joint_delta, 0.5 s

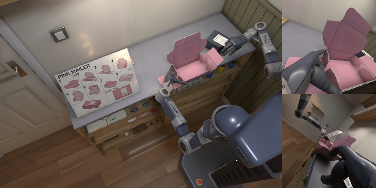R joints 36 51 -19 42 80 -109 -97, 526 -262 908, 3 50 -87, 5 86 50, 62, tips 15 8 124, 24 86 126, 6 86 125, -10 40 66, -21 39 60. L joints 49 19 -49 80 75 -57 5, 533 93 869, -2 -90 -44, -100 0 6, 96, tips 30 29 114, 26 -136 105, 5 -40 64, -10 -38 60, -20 -38 56. Torso joints 591. Base. Camera -21 584 1961, 44 -17 -88, -43 -90 -4

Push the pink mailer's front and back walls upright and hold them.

R500499500502500499501501t500500500i500500500m500500500r500500500l500500499 L496501502485515497491500t512498500i502502502m500500500r500500498l501498496 B500500500
